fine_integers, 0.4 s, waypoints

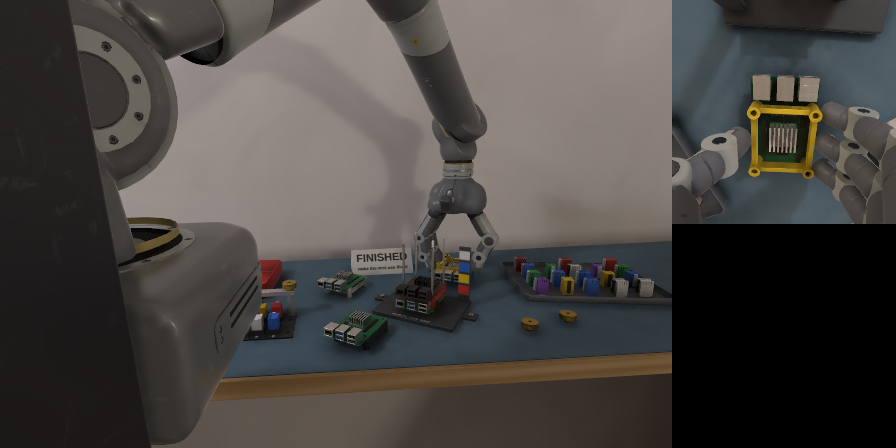R 571 -404 48, 0 0 -100, 50 87 0, 59, tips 0 -43 176, 30 41 178, 0 39 178, -30 41 178. Base. Camera -194 -197 310, 97 5 -23, 5 -100 -4
57106,-40415,4762,-8147,-30290,-15,5887,0,-4294,17570,3034,4107,17815,0,3924,17780,-3034,4099,17771,0,0,0

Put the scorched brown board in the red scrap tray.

54065,-38423,14598,-8133,-30336,-117,7658,0,-5094,17570,3034,4907,17815,0,4924,17780,-3034,4899,17771,-11,0,0
